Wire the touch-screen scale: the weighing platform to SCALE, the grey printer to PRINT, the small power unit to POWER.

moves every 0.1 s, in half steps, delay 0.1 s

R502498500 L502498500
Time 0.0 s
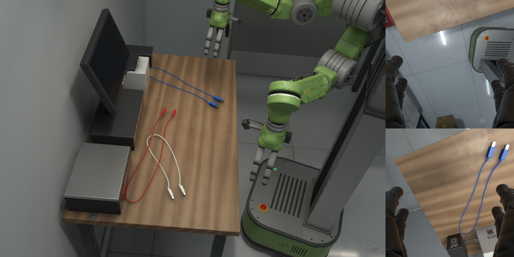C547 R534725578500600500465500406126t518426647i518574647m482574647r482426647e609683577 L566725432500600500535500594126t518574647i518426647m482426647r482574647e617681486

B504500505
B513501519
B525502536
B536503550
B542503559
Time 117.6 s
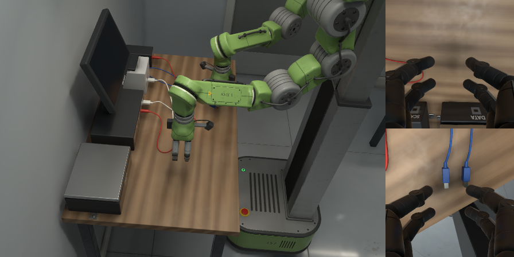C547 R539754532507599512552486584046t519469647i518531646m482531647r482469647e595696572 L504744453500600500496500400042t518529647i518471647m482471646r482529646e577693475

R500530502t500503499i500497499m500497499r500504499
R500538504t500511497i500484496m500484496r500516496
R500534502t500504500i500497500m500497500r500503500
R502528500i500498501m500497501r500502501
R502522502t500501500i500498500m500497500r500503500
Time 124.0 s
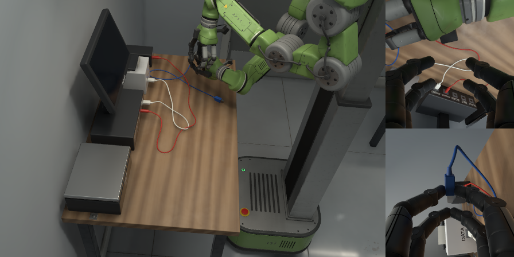C547 R512743576431512572510599494007t519489647i518512647m482506645r482495646e605706581 L518723546487598488548495412042t518529647i518471647m482471646r482529646e579677500

R502498500500498502500 L520484623502480508500
L520484621502480508500
R502500500 L520484621502482508500
L518488615502486506500
L509516580502492504500
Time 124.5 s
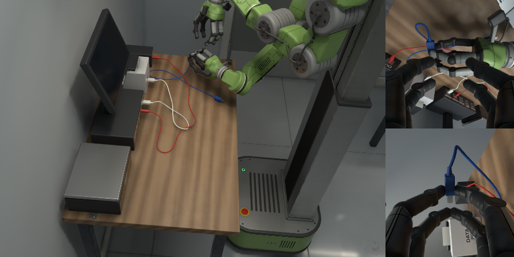C547 R512743576430509571507600493007t519489647i518512647m482506645r482495646e606706581 L522719578483597484564498423042t518529647i518471647m482471646r482529646e573667523

L501546540504496504500
L494560510504498502500
L492558494
L494546490
L496532492
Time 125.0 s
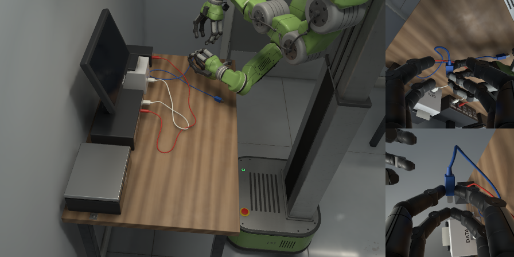C547 R512743576430510571507600493007t519489647i518512647m482506645r482495646e605706581 L522730590482597483568499426042t518529647i518471647m482471646r482529646e570667532

L498518496
hold
hold
hold
hold
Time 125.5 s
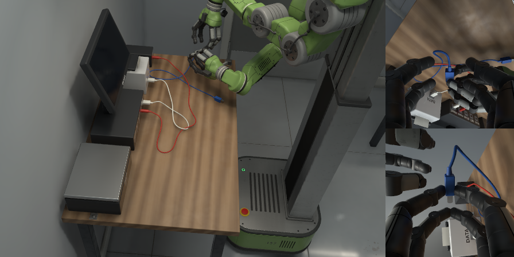C547 R512743577430510571507600493007t519489647i518512647m482506645r482495646e606706581 L521735589482597484568500426042t518529647i518471647m482471646r482529646e570670532

hold
R502498496 L502498496
R500498496500502500500 L502498494
hold
Re498498498 Le500508500
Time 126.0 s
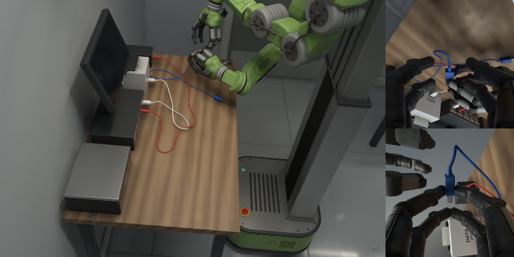C547 R512743576431510571507600493007t519489647i518512647m482506645r482495646e605706581 L521735588482597484568500426042t518529647i518471647m482471646r482529646e570670531

hold
hold
L496510494500498500500t500495500i500504500m500504500r500496500
L492524492500496498500i500505500m500505500
L492528492500496498500t500495500i500505500r500496500
